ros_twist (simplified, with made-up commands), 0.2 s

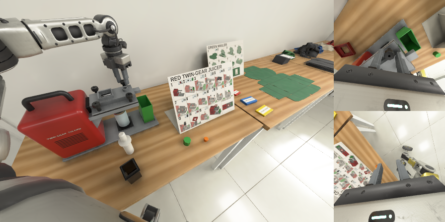R 380 -300 357, 0 1 -100, -91 -42 0, 38. L 505 371 241, 0 0 -100, -12 -99 0, 36. Base. Head 18 45. Camera 117 25 514, 67 22 -71, 31 -95 0

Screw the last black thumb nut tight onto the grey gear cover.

right_twist: {linear: {x: 0.000, y: 0.000, z: 0.000}, angular: {x: 0.00, y: 0.00, z: 0.00}}
right_gripper: {position: 0.038}
left_twist: {linear: {x: 0.000, y: 0.000, z: 0.000}, angular: {x: 0.00, y: 0.00, z: 2.01}}
left_gripper: {position: 0.036}
cmd_vel: {linear: {x: 0.000, y: 0.000}, angular: {z: 0.00}}
head: {pan: 0.00, tilt: 0.00}
